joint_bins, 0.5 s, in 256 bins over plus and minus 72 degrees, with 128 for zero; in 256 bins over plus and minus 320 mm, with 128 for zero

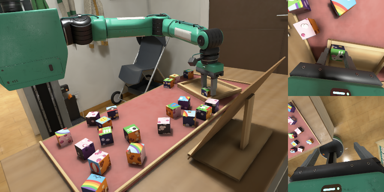R joints 115 45 -89 107 -67 102 -115, 515 -198 330, 0 0 -100, 0 -100 0, 110. L joints 62 80 -68 87 85 -85 -89, 520 627 48, -1 1 -100, -100 9 1, 46. Torso joints 588. Base. Camera 1077 73 385, -83 38 -41, 46 88 -11

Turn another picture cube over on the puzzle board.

128 128 128 128 128 128 128 255 128 128 128 128 128 128 128 107 128 128 128 128
